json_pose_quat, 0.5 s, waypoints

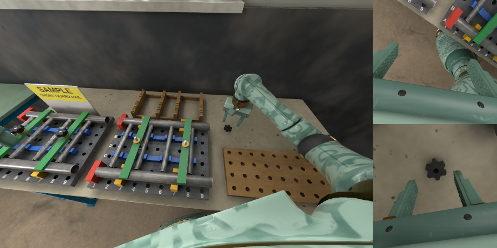R 473 -342 52, 0 1 -100, 64 77 1, 58. L 348 332 327, 0 -1 -100, 0 -100 1, 110. Base. Head -15 51. Camera 141 -20 525, 61 -16 -77, -26 -97 0
{"right": {"position": [0.473, -0.342, 0.052], "rotation": [0.000, -0.341, -0.940, -0.004], "gripper": 0.058}, "left": {"position": [0.348, 0.332, 0.327], "rotation": [0.004, 1.000, 0.001, -0.002], "gripper": 0.110}, "base": [0.000, 0.000, 0.000], "head": [-0.261, 0.883]}

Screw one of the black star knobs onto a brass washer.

{"right": {"position": [0.475, -0.343, -0.004], "rotation": [-0.002, -0.359, -0.933, -0.005]}}
